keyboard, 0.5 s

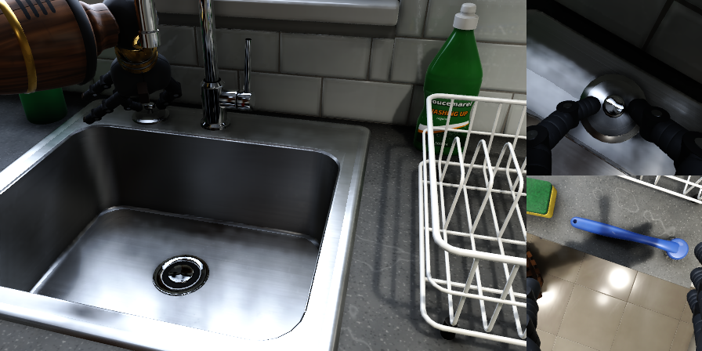R 339 187 49, -5 90 43, 99 -2 14, 126, tips 0 -75 145, 23 74 147, 0 74 147, -23 74 147. L -211 361 775, -13 80 59, 98 0 21, 23, tips 0 21 145, 23 -103 129, 0 -20 146, -23 -103 129. Camera 1302, -1 56 83, 100 2 0

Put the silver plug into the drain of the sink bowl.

L> x21 thumb 0 -4 -1 index 0 1 1 middle 0 7 -2 ring 0 1 1
